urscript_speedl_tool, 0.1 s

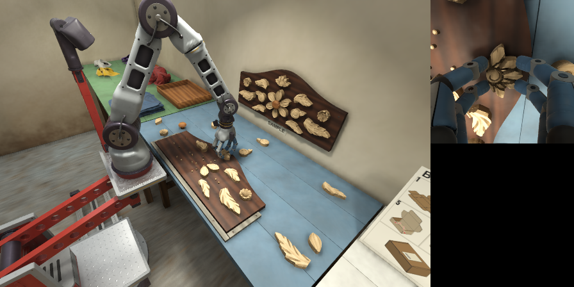R 53 618 750, 0 100 0, 81 0 59, 34, tips 19 -25 146, 18 25 146, -18 24 146, -18 -26 146. Base. Camera 669, 1 60 80, 100 -1 0

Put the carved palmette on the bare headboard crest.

speedl(in_tool([-0.003, 0.009, 0.016, 0.00, 0.00, 0.00]), a=5)
rq_move(216)
set_thumb([0.000, 0.000, 0.000])
set_index([0.000, 0.000, 0.000])
set_middle([0.000, 0.000, 0.000])
set_ring([0.000, 0.000, 0.000])
set_base([0.000, 0.000, 0.00])
